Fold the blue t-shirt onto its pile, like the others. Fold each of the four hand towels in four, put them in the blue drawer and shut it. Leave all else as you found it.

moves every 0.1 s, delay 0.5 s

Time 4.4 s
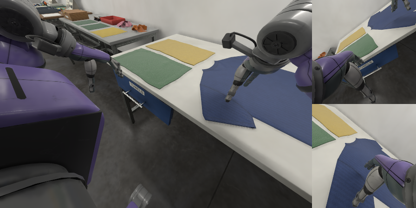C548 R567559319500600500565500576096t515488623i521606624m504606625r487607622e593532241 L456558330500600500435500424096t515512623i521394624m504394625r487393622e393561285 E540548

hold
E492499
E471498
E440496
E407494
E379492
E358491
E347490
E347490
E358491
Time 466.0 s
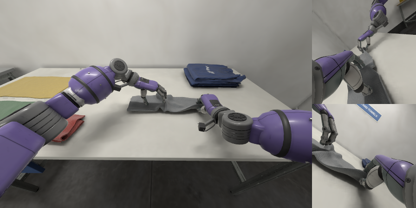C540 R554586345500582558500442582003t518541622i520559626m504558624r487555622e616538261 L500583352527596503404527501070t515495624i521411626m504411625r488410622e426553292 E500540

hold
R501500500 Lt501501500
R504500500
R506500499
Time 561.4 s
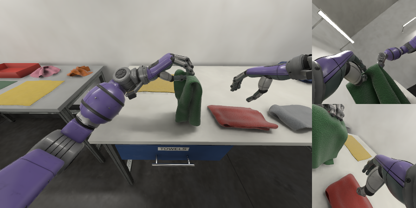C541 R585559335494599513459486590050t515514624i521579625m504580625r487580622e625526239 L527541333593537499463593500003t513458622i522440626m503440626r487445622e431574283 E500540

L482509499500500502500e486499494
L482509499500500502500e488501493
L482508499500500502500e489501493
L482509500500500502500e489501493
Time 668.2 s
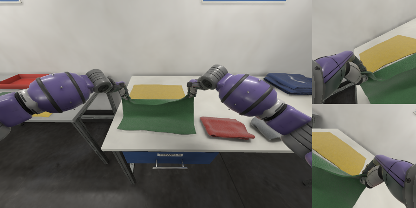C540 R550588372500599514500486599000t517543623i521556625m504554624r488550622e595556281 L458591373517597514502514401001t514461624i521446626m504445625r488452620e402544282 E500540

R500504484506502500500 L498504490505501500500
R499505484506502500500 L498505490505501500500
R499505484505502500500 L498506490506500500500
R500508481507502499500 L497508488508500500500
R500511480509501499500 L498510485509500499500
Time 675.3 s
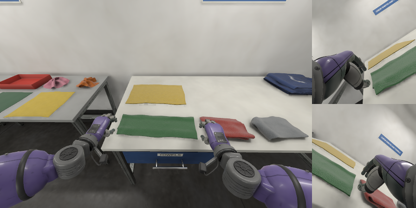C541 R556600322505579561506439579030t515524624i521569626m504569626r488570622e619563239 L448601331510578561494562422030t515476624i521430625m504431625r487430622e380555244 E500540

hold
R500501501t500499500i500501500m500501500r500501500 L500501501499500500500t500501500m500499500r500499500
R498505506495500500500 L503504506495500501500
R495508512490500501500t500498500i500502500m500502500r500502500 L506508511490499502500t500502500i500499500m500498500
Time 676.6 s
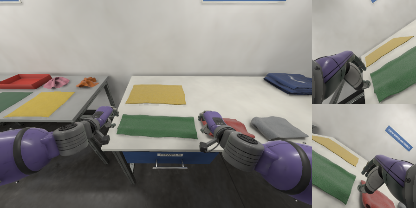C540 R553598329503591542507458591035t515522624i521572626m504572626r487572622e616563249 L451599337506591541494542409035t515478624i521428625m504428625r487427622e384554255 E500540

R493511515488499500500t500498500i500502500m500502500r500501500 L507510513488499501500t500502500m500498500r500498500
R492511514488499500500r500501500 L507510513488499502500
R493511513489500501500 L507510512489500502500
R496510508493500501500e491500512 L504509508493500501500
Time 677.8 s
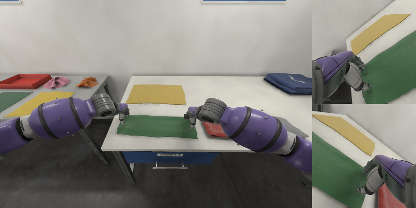C540 R546612341500600502505498600042t514518624i521575626m504576626r487576622e604567267 L458612349500600501494501400042t515482624i521425625m504424625r487424622e398556275 E500540

hold
hold
Rt501500500 Li500499500
Rt501501500i500499500m500499500r500497500 Lt501497500i500501500m500502500r500502500
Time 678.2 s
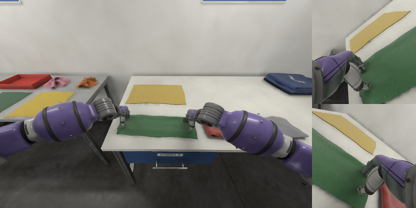C541 R547616341500600502506498600042t514518624i521575626m504576626r487576622e603569266 L458617348500600502494502400042t515482624i521425625m504424625r487424622e399558274 E500540

Rt501505499i500497499m500498499r500494500 Lt501494500i500502500m500501500r500505500
Rt501510499i499494499m500497499r500494500 Lt501488498i500506499m500503499r500505500
Rt501513498i499493499m500496499 Lt501483497i500509499m500505499r500504500
Rt501512498i500493499m500496499r500498500 Lt501485497i500508499m500505499r500503500
Rt501511497i500493499m500495499r500497500 Lt501490498i500507499m500505500r500503500
Rt501509498i500494499m500495500r500496500 Lt501494499i500505499m500504500r500504500
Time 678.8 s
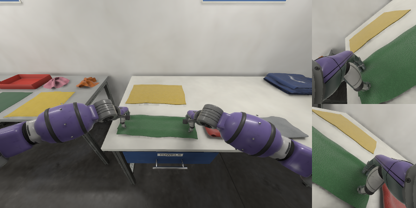C540 R547617341500600502506498600042t515518624i521575626m504575626r487574622e603569266 L458617349500600502494502400041t515481624i521426625m504425625r487425622e399558274 E500540

Ri500495499m500496500 Lt500497500m500504500r500505500
Rt500505499i500496499m500496500r500497500 Lt500496500i500504500m500503500
Ri500496500m500496500r500497500 Li500505500m500503500r500503500
Rt500504500i500496500m500496500r500497500 Lt500495499i500506500m500503500r500503500
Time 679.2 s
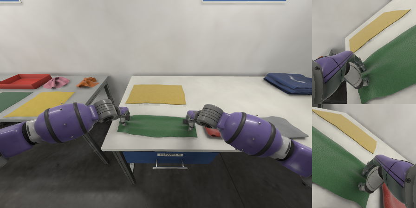C540 R547617341500600502506498600023t516531623i521568624m504571624r487569622e603569266 L458618348500600502494502400019t516466622i521433624m504430624r487430622e399559274 E500540

Rt500504499i500496499r500497500 Lt500494498i500507498m500504499r500503500
Rt500505499i500496499m500496499r500497500 Lt501493498i500507498m500504499r500503500
Rt500505499i500496499m500496499r500497500 Lt501492498i499507498m500504500r500503500
Lm500503500
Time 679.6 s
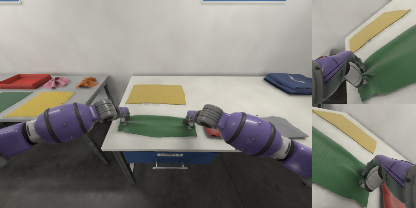C540 R547617341500600502506498600011t517539621i521562623m504566624r487565622e603569266 L458618348500600502494502400014t516463622i521436624m504434624r487436622e399559274 E500540

Rt500505499i500495499m500497500r500498500 Lt501493498
Rt500506498r500498500 Lt501492497i500508498m500503499r500502500
Ri500494499m500498500r500498500
Rt500507498i499493499m500497500r500497500 Lm500504499
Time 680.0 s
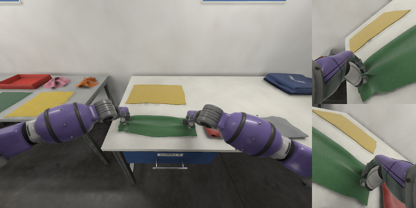C540 R546617341500600502506498600005t517541621i521559623m504562624r487561622e603569266 L458618348500600502494502400009t515461622i521438624m504437624r487439622e399559274 E500540

Li499508498
Rt500508497r500498500 Lt502492498
Rt500510496i500492497m500497499r500498500 Lr500501500
Li500508497
Lt502491497i500509497m500504499r500502500
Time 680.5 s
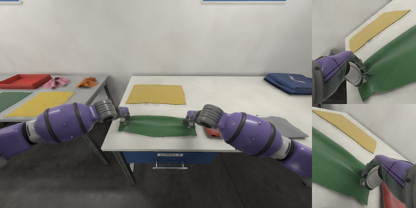C540 R546617341500600502506498600002t517541622i521558624m504559624r487558622e603569266 L458617348500600502494502400006t515460621i521439625m504439624r487441622e399558274 E500540

hold
Rr500499500
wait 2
R500496501 L499498501
R500492503 L499494502
R501490504 L499491503
R501490503t500510497 L499489504
R501490503 L499489504
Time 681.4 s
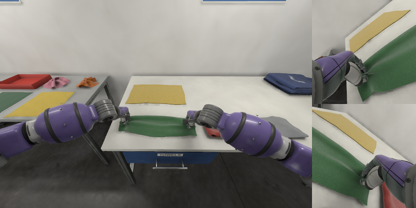C540 R546617341500600502506498600001t517541622i521558625m504557624r487554622e603569266 L458617349500600502494502400006t515460622i521439625m504440625r487443622e399558274 E500540

R501490504m500498499 L499490504i499509497
R501491507i499491497m500497499 L499491507
R501492511t500510496r500499500 L500491511t502491497
R501492513 L499492514e505493507
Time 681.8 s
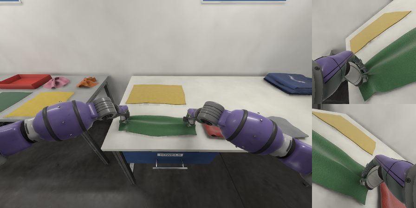C541 R547614342500600502506498600001t517541622i521558625m504557624r487554622e603568267 L458614349500600502494502400006t515460622i521439625m504440625r487443622e399557275 E500540

R501493513i500490497 L499493513
R500496508 L499495508
R500499502
hold
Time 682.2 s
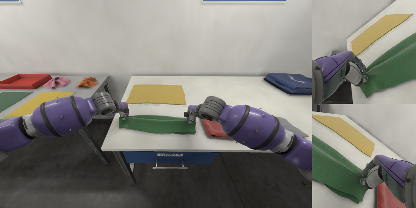C540 R547610345500600502505498600001t516542622i520559625m504557624r487554622e602566269 L457610353500600502494502400005t515460622i521439625m504440625r487443622e400556276 E500540

hold
Rt500511496
hold
R500500505499500500500 L500501500
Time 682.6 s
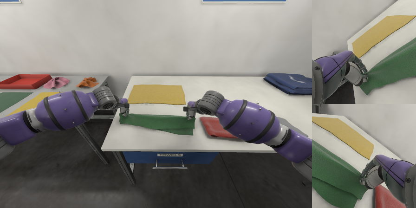C541 R547608349500600502506498600000t517542622i521558625m504556624r487553622e601566271 L457609356500600502494502400005t515460622i521439625m504440625r487443622e401554278 E500540

R500501511497500500500i499490497m501497499r500499500 L500503500
R500501515496500500500 L500504500
R500502516496500500500 L500504500
R500501516496500500500i500490496m500497499 L501503500
R500502515496500500500t500512495 L501503500
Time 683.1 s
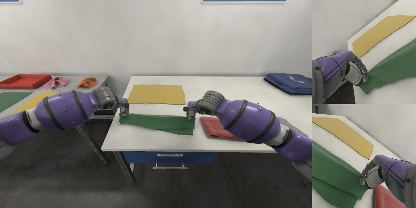C540 R547608349500600501506499600000t517542623i521558625m504556624r487553622e600566271 L457609356500600502494502400005t515460622i521439625m504440625r487443622e401554278 E500540

R500504508500500500500 L500505498
R500508498504500500500 L500507495t502491497r500501500
R501510491507500500500 L500507492
R501510489508500500500 L500507492
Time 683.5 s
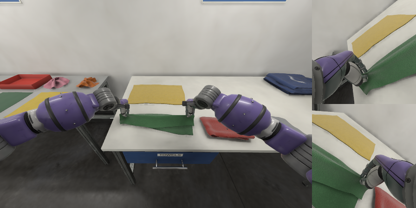C541 R547609356500600495506505600000t517541623i521558625m505556624r487552622e596565276 L457610356500600502494502400005t515460622i521439625m504440625r487443622e401555278 E500540

R500510490507500500500e510504488 L500508492m501504499
R500509490505500499500 L500509492
R500507491504500499500 L501509492i499510497
R500508491504500500500 L500508493
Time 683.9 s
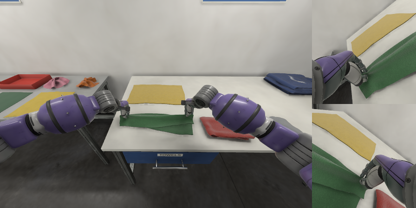C541 R547611357500600497506503600000t517542623i521558625m504556624r487552622e595566277 L457612355500600502494502400005t515459622i521439625m504440625r487444622e401556278 E500540

R500505494503500500500 L500506495
R500503497 Lt502490497i500510497
R500501500500500500500
R500501500
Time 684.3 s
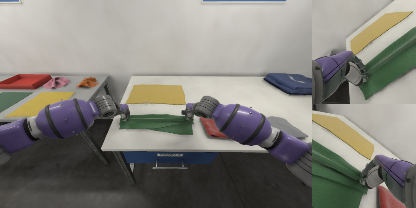C540 R547615352501600507506493600000t517542623i521558625m504556624r487552622e599569270 L458616351500600502494502400005t515459622i521439625m505440625r487444622e400558275 E500540

Lm500505498r500501500
Lt501493497i499509497m500503498r500500499
Lt500501500i499504498m499500499r500496500
Lt500509502i500499500m499497500r500493500
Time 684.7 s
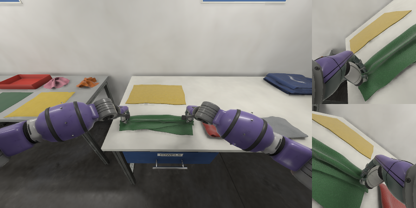C540 R547616351501599510506490599000t517542623i521558625m504556624r487552622e600570269 L458617350500600502494502400004t515459622i521439625m505440625r487444622e399558275 E500540

Lt500510502i500498500r500493500
Lt500509502m500497501
Lt500507501i500498500
Lt500507501i500496500m500497500r500497500
Lm500497500
Lt500501500i500496500m500497500
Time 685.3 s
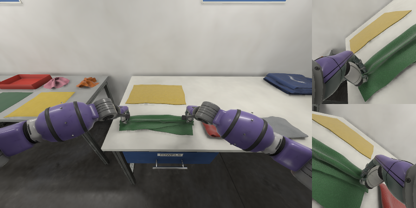C540 R547616351501599510506490599000t517542623i521558625m504556624r487552622e600570269 L458617350500600502494502400010t515464623i521439625m504439625r487440622e399558275 E500540

Li500496501m501496501r500498500
Lt499500500i500496501m501496501
Li500496501m500496501r500498500
Lt500502500i500496500m500496500r500497500
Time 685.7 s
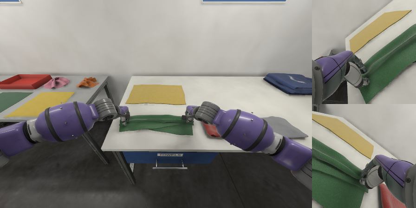C540 R547616351501599510506490599000t517542623i521558625m504556624r487552622e600570269 L458617350500600502494502400022t515473625i521436625m504436625r487436622e399558275 E500540

L500500500m500496500r500498500
hold
Lt500501500m500498500r500499500
Lt500502500i500501500m499498500r500498500
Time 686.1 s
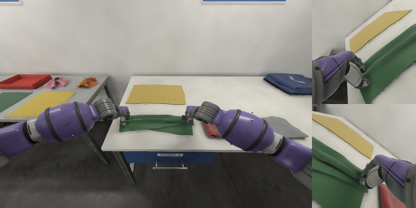C540 R547616351501599510506490599000t517542623i521558625m504556624r487552622e600570269 L458617350500600502494502400027t515473625i521431626m505432626r487433622e399558275 E500540

hold
Lt500503500i500499500m499497500r500497500
hold
Lt500502500m500498500
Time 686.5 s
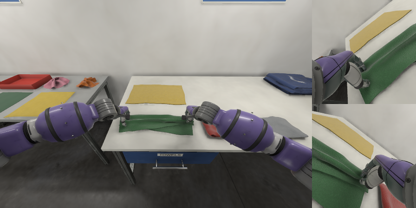C540 R547616351501599510506490599000t517542623i521558625m504556624r487552622e600570269 L458617350500600502494502400033t515476625i521429626m504427625r487429622e399558275 E500540

hold
Lm501500500
Lm501501500
Lm500502500
L500500500
Lt500501500i500499500r500499500
R500498500 Lt500503500i500498500m500498500r500497500
R500493501498500500500 Lt500501500i500499500m500499500r500499500
R501490501497500500500 Lt500505500i500496500m500495500r500496500
R500488501497500500500 L500499500t500501500i500499500m500499500r501500500
R501489501497500500500 Lt500506500i500494500m500495500r500495500
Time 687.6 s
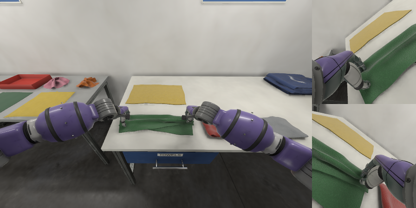C540 R547616351501599510506490599000t517542623i521558625m504556624r487552622e600570269 L458617350500600502494502400036t515478625i521427626m504427625r487427622e399558275 E500540

R500488501497500500500 Lt500501500i500499500m500501500r500499500
R500489501497500501500 Lt500506500i500494500m500495500r500494500
R500488501498500501500 Lt500501500i499500500m501500500r500499500
R501488501498500500500 L500499500t500506500i500494500m500494500r500494500
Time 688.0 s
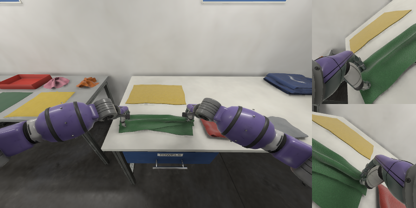C541 R547613351501600507506493600000t517542623i521558625m504556624r487552622e600568270 L458617349500600502494502400043t515482625i521425626m504424625r487424622e399558275 E500540

R501489501497500500500 Lt500506500i500494500m500494500r500494500
R500492498495500500500 L498494499
R500497494494500500500 L496486498
R500499491493500500500 L495481498
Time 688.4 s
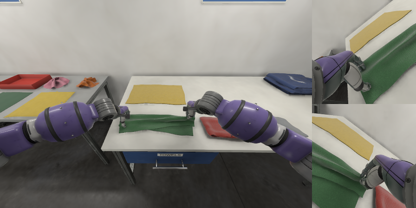C541 R547608351500600503506497600000t517542623i521558625m504556624r487552622e600566272 L458617349500600502494502400050t515486625i521420626m504421625r488420622e399558275 E500540

R500500491493500500500 L494480497
R500502495495500500500 L494480497
R500506499 L494480497e493487498
R500508502 L494480497
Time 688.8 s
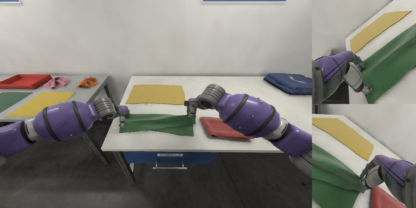C541 R548605350500600496506504600000t517542623i521558625m504556624r487552622e600564273 L457614349500600502494502400061t515491625i521415626m504415625r488414622e398557274 E500540

R500509503 L494481497
R500509504 L496486498
R500509503e500500500 L498494499
R501506502 L500499500
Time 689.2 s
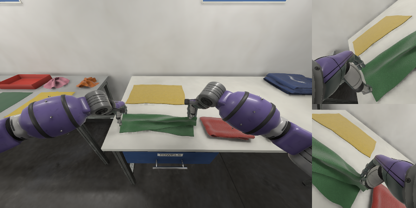C540 R548605347500599490506510599000t517542623i521558625m504556624r487552622e599563274 L455606348500600502494502400062t515492625i521415626m504415625r488414622e396554273 E500540

R501502501
hold
hold
hold
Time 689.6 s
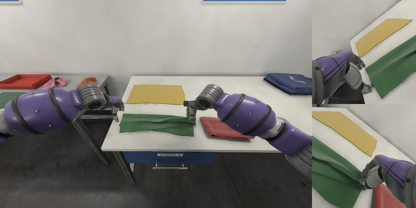C540 R548609349500599489506511599000t517542623i521558625m504555624r487552622e598565274 L452599347500600502494502400062t515492625i521415626m504415625r488414622e393550272 E500540

hold
R500502498501500500500t500511496i499491497 L501501499501507500500t500499500i500501500r500501500
R500503497502500500500t499504499i499495499m500501500r500503500 L502502497501513501500m500501500
R500503496503500500500t498495501i499500500m500503501r500507500 L503503496501515501500t501495500i500502500
R500503496503500500500t498492501i500502500m500505501r500508500 L503503496501516501500t500499500m500502500r500501500
R499504496503500500500t498488501i500506500m500507501r500508500 L503504497500516500500t500497500m500501500r500501500
R500504497503500500500t499494501i500504500m500503500r500503500 L503504497500515500500t500501500i500501500m500501500r500502500
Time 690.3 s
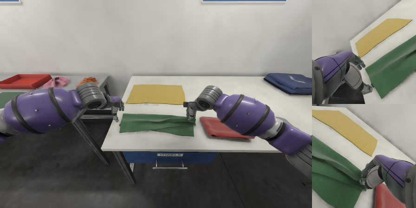C541 R548610349500599490506510599000t517541623i521558625m504556624r487552622e599565274 L453599347500600502493502400062t515492625i521415626m504415625r488414622e393550271 E500540

R500503496503500500500t500493500i500507500m500506500r500507500 L502503496501515501500m500501500
R500503496502500500500t500498500i500502500m500502500r500503500 L502503496501515501500t500501500i500500499m500501500
R500503496502500500500t500494500i500506500m500507500r500507500 L503503497501516500500t500496500i500502500m500501500r500501500
R500504496503500500500t500498500i500502500m500502500r500502500 L503503497500516500500t500499500m500501500r500501500
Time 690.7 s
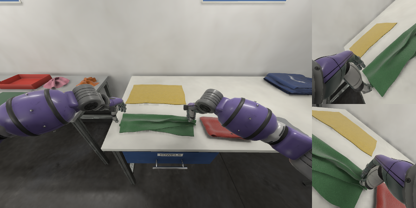C541 R548611347500600493506507600005t516538624i521558625m504558625r487558622e600565272 L454601346499600503473503404058t515489625i521416626m504416625r488415622e391549270 E500540

R500503497t500493500i500507500m500507500r500507500 L503503497500516501500t500497500i500502500m500501500e499495500
R500501497t500498500i500502500m500502500r500502500 L503502497501515501500t500500499i500501500m500502500r500501500
R500500497t500493500i500507500m500507500r500507500 L503503496501515500500r500501500
R500500496t500498500i500502500m500502500r500502500 L503504496500516500500m500501500r500502500
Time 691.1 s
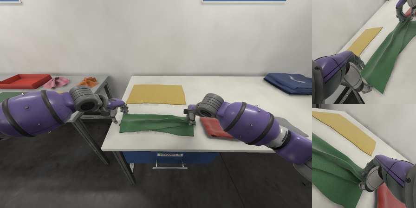C540 R548612346500600498506502600021t515529624i521565625m504565625r487565622e601567270 L455602344499600504450503414057t515489625i521417625m504417625r488417622e390549268 E500540

R500500497t501493500i500507500m500507500r500507500 L503503496501516501500m500501500
R500499497t501498500i500501500m500501500r500502500 L503503497501516501500t500499501
R501494498t500494500i500505500m500505500r500505500 L503503497501515501500i500501500m500501500
R502489499t500498500i500501500m500501500r500502500 L503503496500515501500r500501500
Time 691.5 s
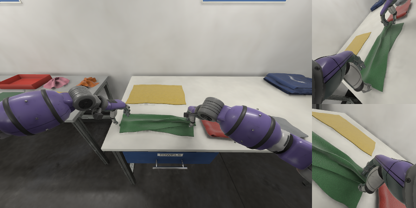C541 R548614345500600500506500600032t515524624i521570625m504570625r487571622e602567268 L456604343499600506431504428053t515487624i521419625m504418625r488418622e390548268 E500540

R502487500t500498500i500502500m500502500 L503503496500516501500t500495500i500503500m500501500
R502486500m500499500r500500499 L503504497500516500500t500499500i500502500m500502500r500502500
R502486501r500499500 L503503497501516500500t500496500i500502500r500501500
R503486501t500501500i500499500 L502503496501515501500t500500499m500501500r500501500
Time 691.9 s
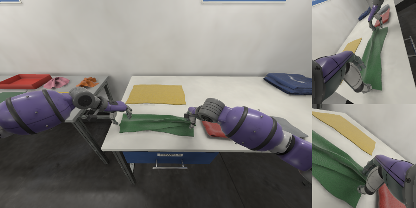C541 R548613343500600500506500600042t515519624i521575625m504576625r487576622e603567268 L458605341500600507416504446053t515487624i521419625m504420625r488419622e391549269 E500540

R503486500r500499500 L503503496501515501500t500501500m500501500
R503486500t500502500i500498500m500499500r500498500 L503503497500516501500t500501500i500501500m500501500r500501500
R502487500t500504500i500498500m500498500 L502503497500516501500e507500508
R502488500t500501500i500499500m500499500r500499500 L503503497501514501500
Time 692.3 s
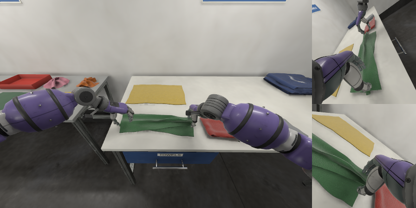C541 R549607343500600500506500600046t515516624i521577625m504577625r487578622e604565268 L459606340501600507406503467048t515484625i521421625m504421625r488421622e393551271 E500540

R501492500 L502502498501509500500
R500496500 L501501499500503500500
hold
hold
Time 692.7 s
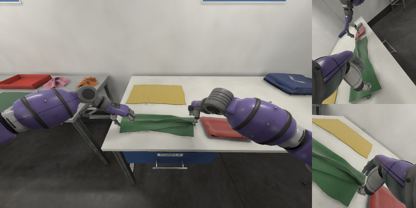C540 R550602343500600500506500600043t515518624i521576625m504576625r487576622e605562269 L460608338501600508401502490047t515484624i521422625m504422625r488421622e396552274 E500540

R501501502501499500500t500497500i500503500m500503500r500503500 L500504500
R502502504503499500500 L500508500
R502502505504500500500t500495500i500505500m500505500r500505500 L500510500
R502502505504500500500t500498500i500502500m500502500r500502500 L500510500
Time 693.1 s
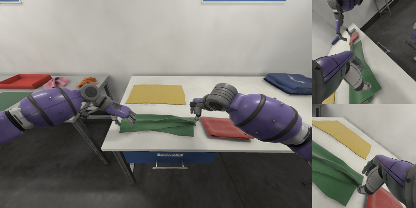C541 R550599343500600500506500600042t515519624i521575625m504575625r487576622e605561269 L461608337502600509400502501046t515484624i521423625m504422625r488422622e397552275 E500540

R503502506504499500500t500494500i500505500m500505500r500506500 L499510500
R503502505504499500500t500498500i500502500m500502500r500502500 L499509500
R503501505504499500500t500493500i500507500m500507500r500507500 L500510500
R502501505504500500500t500498500i500502500m500502500r500501500 L500510500
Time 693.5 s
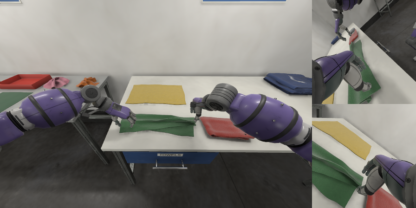C541 R551599344500600503505497600046t515516624i521578625m504578625r487578622e606562268 L461610337502600509400502500046t515484624i521423625m504422625r488422622e397553275 E500540

R502502506504500500500t500493500i500506500m500507500r500506500 L500510501
R502502505504499500500t500498500i500501500m500501500r500501500 L500509501t500497500i500502500m500502500r500503500
R503502505504499499500t500493500i500507500m500507500r500507500 L501506500t500495500i500503500r500507500
R503502505504499500500t500498500i500502500m500502500r500502500e502498499 Lt500488498i500507499m500503499
